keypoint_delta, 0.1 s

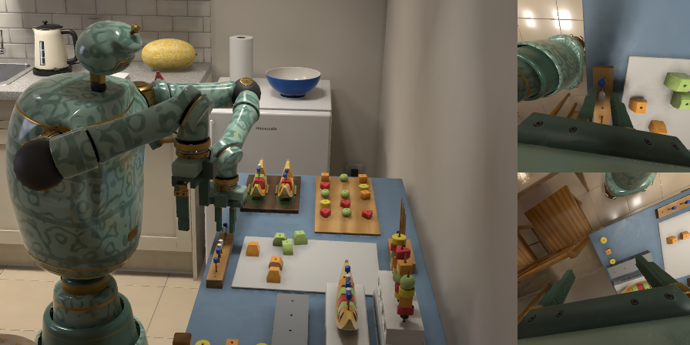R -123 591 1289, 0 100 0, 25 0 97, 110. L -85 857 1768, -1 100 -1, 96 1 -28, 26. Base. Camera 1721, 0 37 93, 100 -1 0

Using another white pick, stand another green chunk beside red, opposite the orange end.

R500500500 L500503500500500499500500500 B500500500
